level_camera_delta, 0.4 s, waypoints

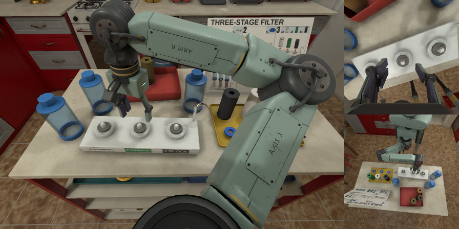R -107 353 324, 0 100 1, 93 1 -37, 68. Base. Head 13 48. Camera 473, 0 74 67, 100 0 0

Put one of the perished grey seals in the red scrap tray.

R501515494499500500500 B499500500 E499500
